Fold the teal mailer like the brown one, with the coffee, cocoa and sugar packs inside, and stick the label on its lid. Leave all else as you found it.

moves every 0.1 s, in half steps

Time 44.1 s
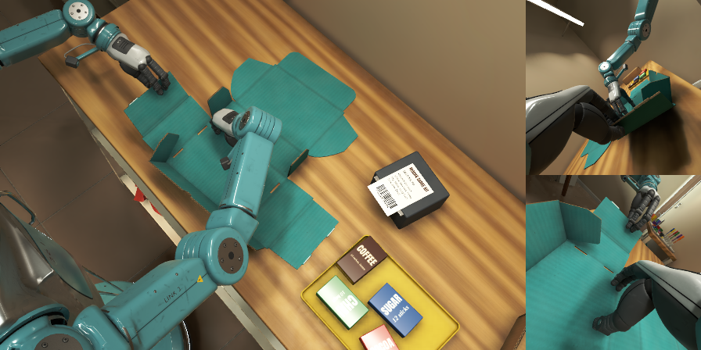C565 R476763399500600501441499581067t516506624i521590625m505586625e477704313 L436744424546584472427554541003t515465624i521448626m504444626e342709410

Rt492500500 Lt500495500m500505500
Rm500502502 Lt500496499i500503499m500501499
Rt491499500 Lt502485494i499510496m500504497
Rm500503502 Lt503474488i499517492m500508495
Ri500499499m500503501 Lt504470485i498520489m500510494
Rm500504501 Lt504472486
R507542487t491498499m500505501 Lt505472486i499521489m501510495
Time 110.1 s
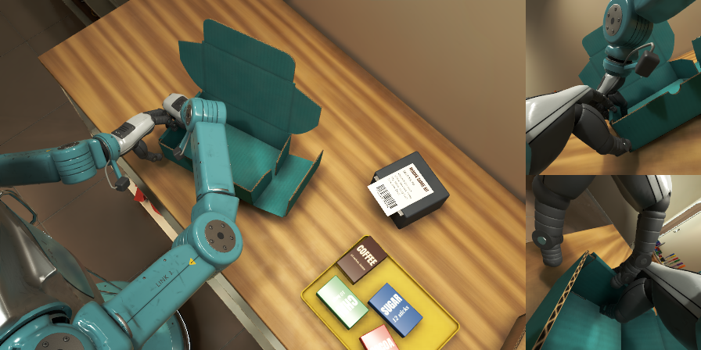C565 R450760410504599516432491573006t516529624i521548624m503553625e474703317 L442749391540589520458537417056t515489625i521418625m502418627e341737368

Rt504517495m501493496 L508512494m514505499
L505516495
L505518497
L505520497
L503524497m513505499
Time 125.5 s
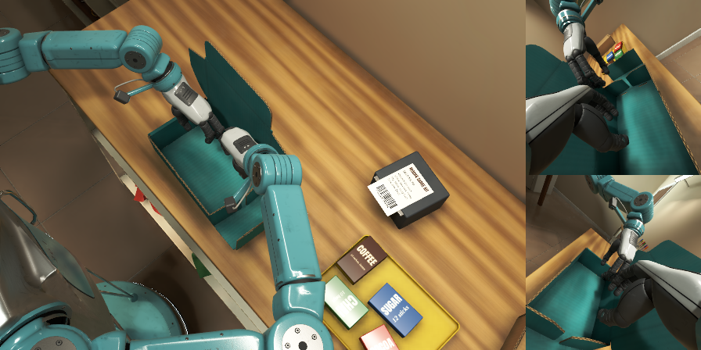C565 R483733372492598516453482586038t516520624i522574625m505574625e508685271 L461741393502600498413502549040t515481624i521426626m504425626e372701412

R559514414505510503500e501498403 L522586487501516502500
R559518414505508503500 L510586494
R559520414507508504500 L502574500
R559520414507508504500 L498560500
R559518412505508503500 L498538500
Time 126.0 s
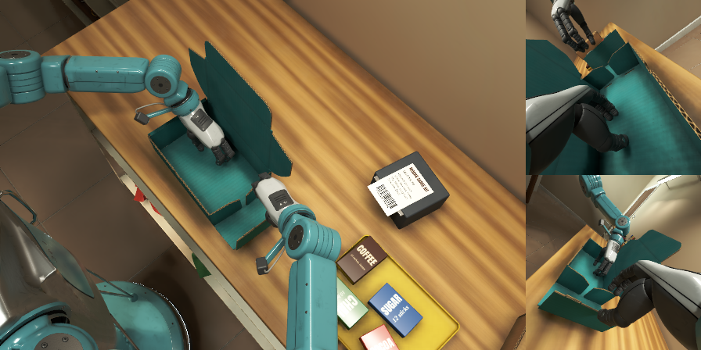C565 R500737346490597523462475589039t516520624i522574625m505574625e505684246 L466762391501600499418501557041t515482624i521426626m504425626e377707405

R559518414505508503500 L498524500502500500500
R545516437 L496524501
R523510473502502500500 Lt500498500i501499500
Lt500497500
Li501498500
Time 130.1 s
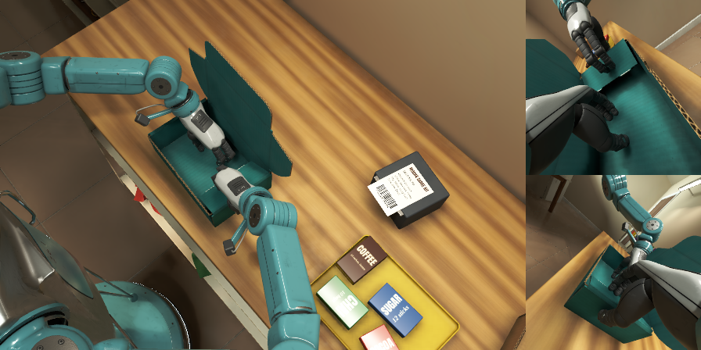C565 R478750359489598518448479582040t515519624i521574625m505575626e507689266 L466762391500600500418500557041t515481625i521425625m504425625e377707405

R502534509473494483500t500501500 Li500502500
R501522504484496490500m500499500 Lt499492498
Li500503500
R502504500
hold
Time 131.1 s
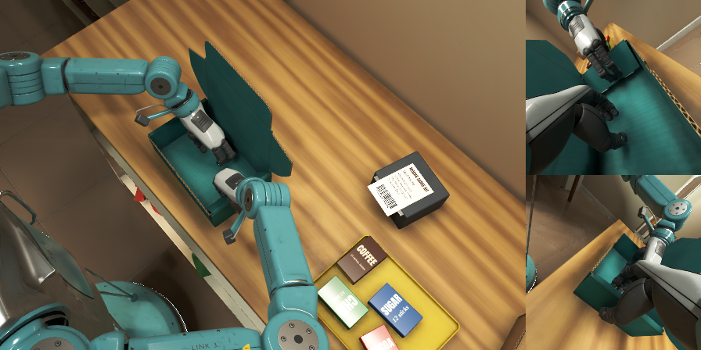C565 R480757359499600501441498581035t515524624i521574625m504575625e506687274 L466763391501600500418501557035t514476623i521426625m504425625e377708405

R510514494498496500500t501504499i500495499m500496500 L496520501t501502501i500501500
R509512496496496499500t500502500i500496500 L496514501t501503501
R506508500t500502500 L496496501t501504501i499500500
Rt500503500i500495500m500498500 L496472499500502502500t501505501
R502502499500500498500t500505499i500494499m500497499 L508444492498506500500
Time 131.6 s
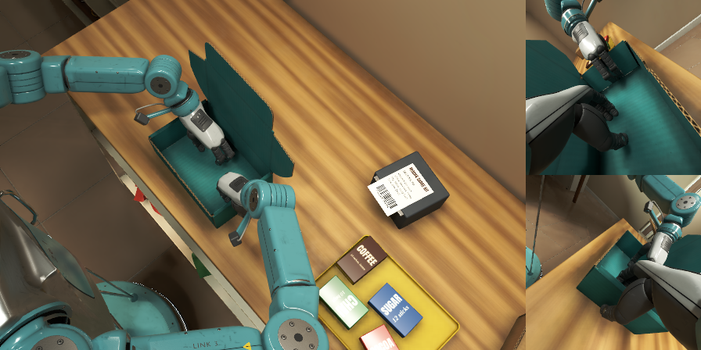C565 R481760358499600499439500579026t516528623i521569625m504571625e506688274 L466761391500600500418500558038t515479624i521427625m504425625e377707406

Rt500506499i500494499m500496500 L519430482499512498500i500499500
Rt500507499i500494499m500496500 L535426467499522496500i501499500
Rt501508498i499494499 L548428456499528496500e558462490
Rt501509497i499493498m500496499 L560444449502530492500e569462478
Rt501510497i499492498m500496499 L567466445507528489500
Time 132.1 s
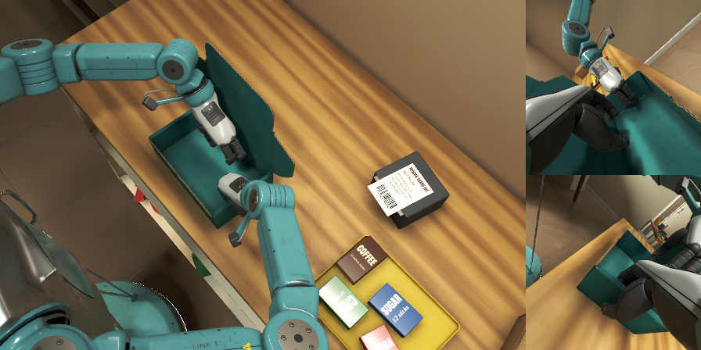C565 R481760358500600500439500579019t516532623i521566625m504567625e506688274 L476743382504600499431503573040t515481625i521426625m504425625e389698404

Rt501510497i500491498m500496499 L565488446509522490500
Rt501510497i500491498m501496499 L555502454508516492500
Rt501512497i500491498m501496499 L532506473
Rt501513496i500490497m500496498
Rt501514496i500489497m500495499 L500502502500500498500
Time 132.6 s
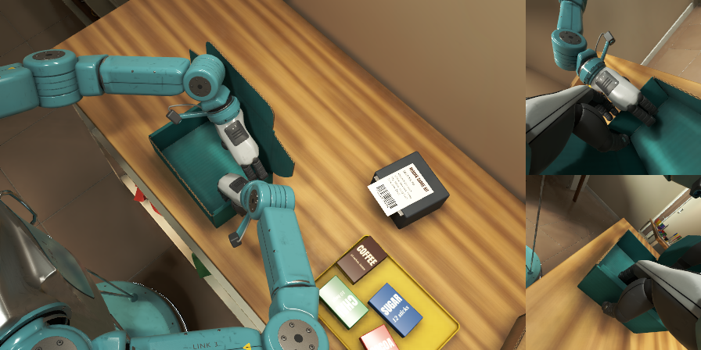C565 R481760358500600500439500579015t516534623i521564625m504565625e506688274 L487741372510599503441503581040t515481625i521426625m504425625e400696396

Rt501514495i499488496m500494498
Rt501515495i499487496
Rt501516495i499486496m500494498
Rt502517494m500493498
R498500500t502518493i499485495
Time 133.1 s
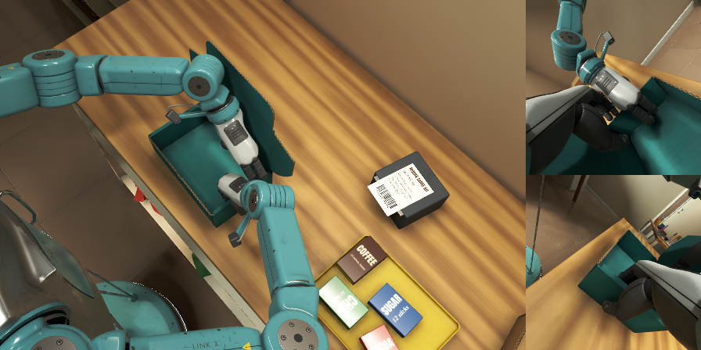C565 R481760358500600500439500579012t516536623i521563625m504564625e506688274 L487742373511599504441503581040t515481625i521426625m504425625e400696396

Rt502520492i499484494m500492497
R499500498 L498500500
Rt502521492i500483494m501492497
R500500500t502522491i500482493
Rt502523491i499481493m501491497
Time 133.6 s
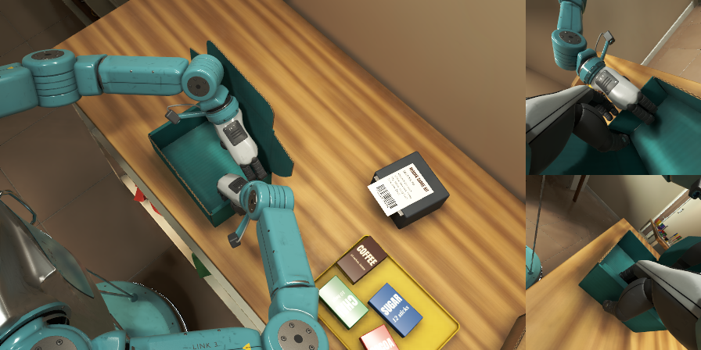C565 R481760358500600500439500579009t516537622i522562625m504563625e506688273 L487741372511599504441503581040t515481625i521426625m504425625e399696396

Rt502523490i498481492m500490496
hold
hold
R500502500 L501506502500498500500
R500504500 L501514504
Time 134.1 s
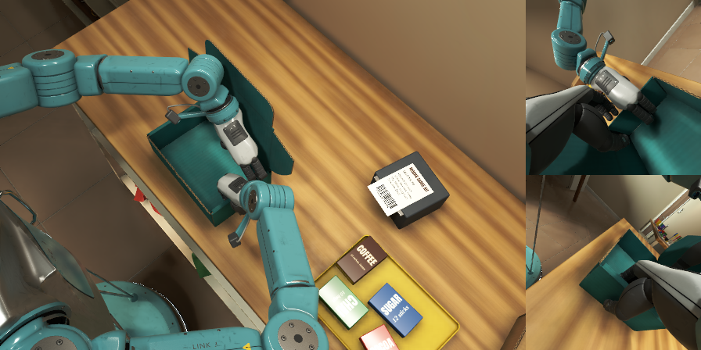C565 R481760358500600500439500579008t515539622i520561625m504562625e506688274 L487742373511599504441503580040t515481625i521426625m504425625e399696396

R500504500 L500520502500498500500
R500504500 L500522502
R500504500 L500522502
R500504500 L498524501
L498530501i500497501
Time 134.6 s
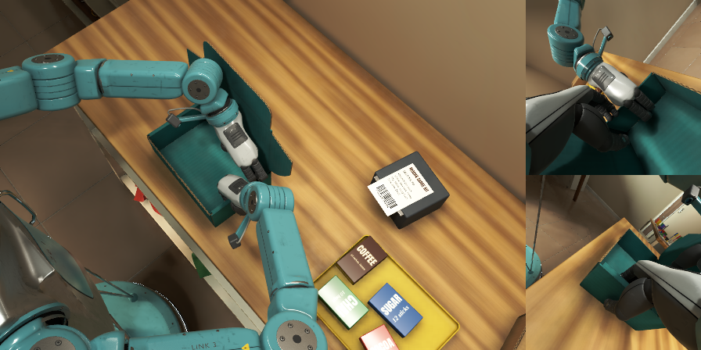C565 R481760357501600500439500579004t515540622i520559624m504560624e506688274 L487745373512599503440505580038t515481625i521429624m504427624e399698395

L498534501i500495502
L498534501
Li500492501m500497503
Li500492501
L498516501i500499500m500496503
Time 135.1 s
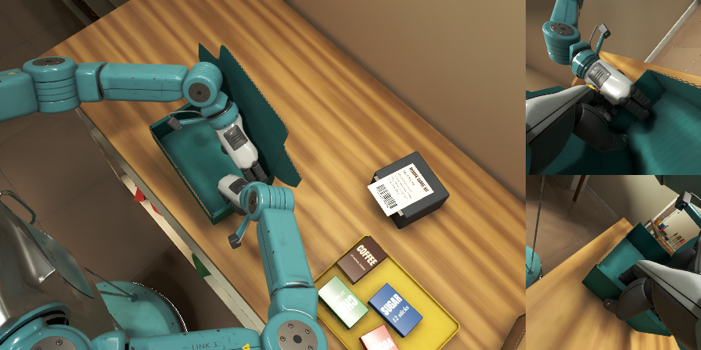C565 R481760357500600500439500579004t515539622i520558624m504559623e506689273 L487747373513599502440506580041t515481625i521423626m504426625e399699395

L497514503i500502499m500498502
L498504501
L500490500
L503478497
L506472493m500499500
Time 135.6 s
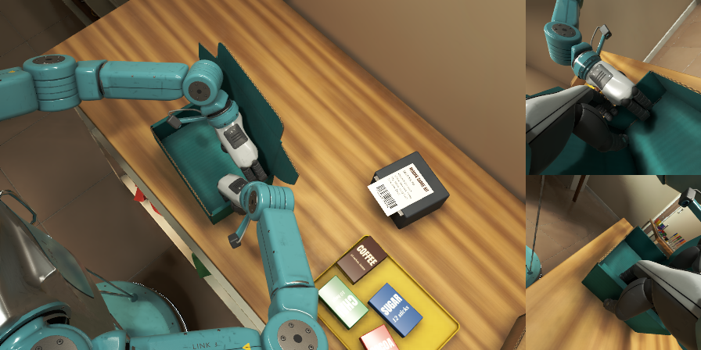C565 R481760358500600500439500579003t516539622i520558624m504559623e506689274 L487746373511599503440504580041t515481625i521426625m504425627e399698395

Rt503521491i500483493m500493497 L503482495
Lm500501499
hold
Lm500501499
L500500500500502500500
L501500496500512500500
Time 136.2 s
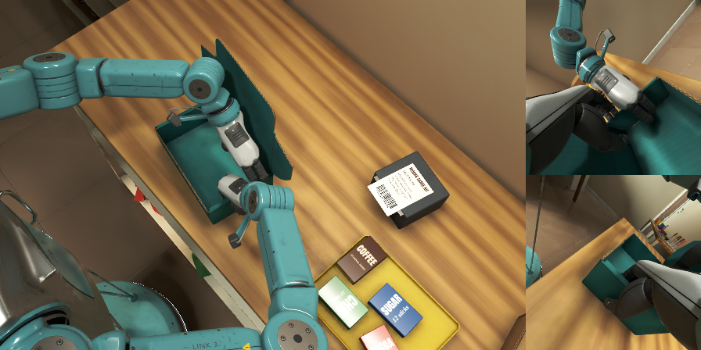C565 R481760358500600500439500579003t516541622i520559624m504559624e506688274 L487743372511599504440503580040t515481625i521426625m504426626e400697395

Rt502520492i500481492 L504502493500520500500
L503508495500516500500
L500514500
L498518501
L497520505
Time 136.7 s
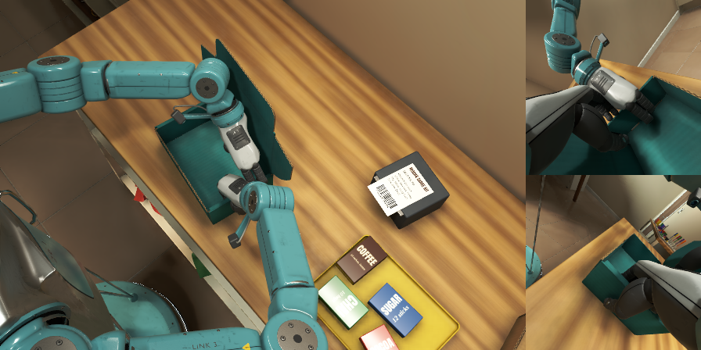C565 R481760358500600500439500579003t516541622i519559624m504559624e506688274 L488744371512599502449504586040t515481625i521425625m504426625e402696393

L496526507i500501501
L494528509
L494528509
hold
Rt501519491 Lm500499503
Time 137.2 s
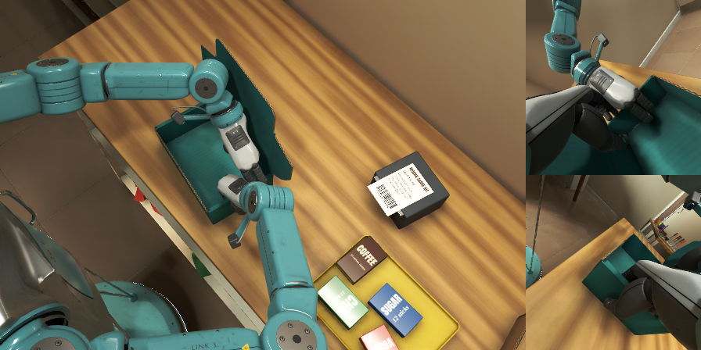C565 R481760357500600500439500579003t515541622i519559624m504559624e506688274 L488745371514599501449506586040t515481625i521425626m504426624e402697393

Li500502500
Rt501517493i501483493m501493497
Rt501514494i501485494m501494497 L493530511
Rt500511496i501486495m500495498 L493532511m501499503
Rt499509497i500488496 L493534511504498507500
Rt499508497m500496498 L493534513
R500504500t499508497i499489496 L491536512i500503499m500499504
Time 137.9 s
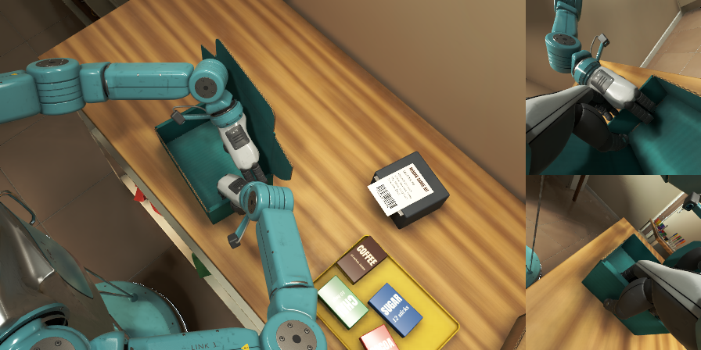C565 R481760358500600500439500579004t515540622i521559625m503559624e506689274 L488745371514599500449507586041t515481625i521425626m504426624e402697393

Rm501497499 L491538512
Rt499507498i500490496
Ri500490496
hold
Ri499491497
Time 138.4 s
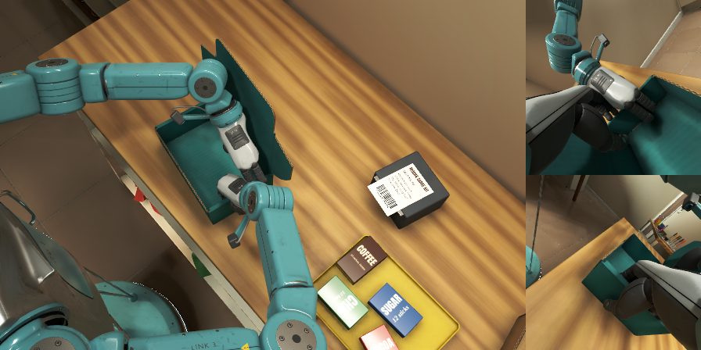C565 R481760358500600500439500579004t515539623i522559625m504559624e506689274 L488745371514599500449508586041t515481625i521425625m504426624e402697393

Rm500498499 L491538512
Rt500508498 Li501504500m500498505
Ri500490497m500497499
hold
Rt501509497i499489496m500496498
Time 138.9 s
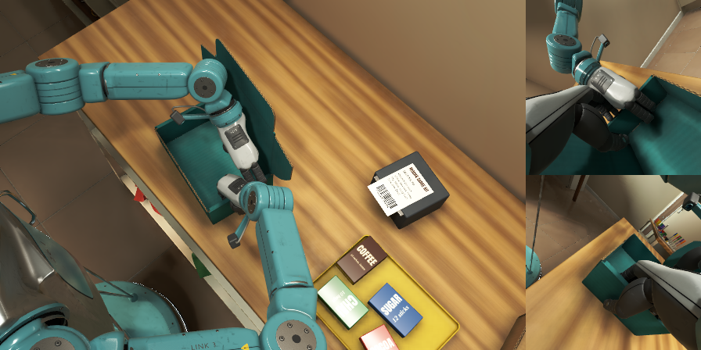C565 R481760358500600500439500579004t515539623i522559625m504559624e506689274 L488745371515599500449508586040t515481625i522425626m504426625e401697393

Li500505499
hold
hold
R502504500 L490542514i499505499m500496503
hold
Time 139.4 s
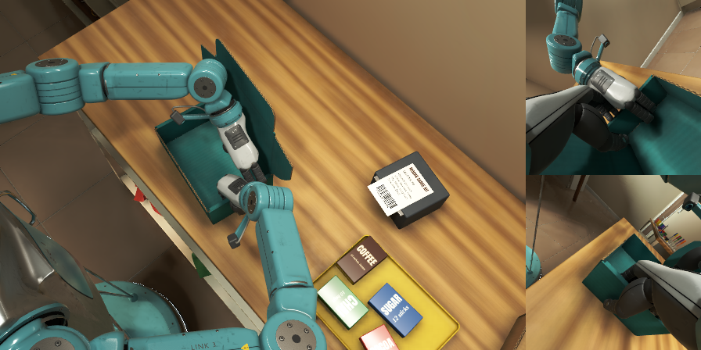C565 R481761358500600500439500579004t515539623i521559625m504559624e506689274 L488745371515599500449508586040t515481625i521424625m504426625e401697393

R502506500 L490544516i499506499
R502508500 L490546514
L490548516
R502508500 Li500507499
L490548516m500496504
Li500508499
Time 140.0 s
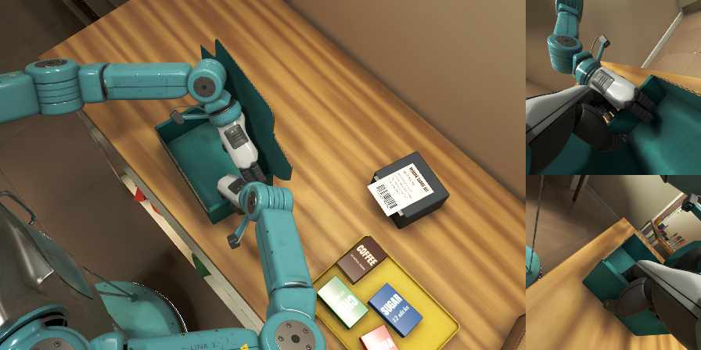C565 R481761358500600500439500579004t515539623i521559625m504558624e506689274 L488745371515599499450509586041t515481625i521424625m504425625e401698393

R502508499 L490548516
Rm500497500 Li500509499
R503502503
hold
R503504503 Li500510499
hold
R503502503
Li500511499
hold
Li500511498
Rt501509497m500498499 Li500512498
Rt501504499i500495499m500499500 L491540512
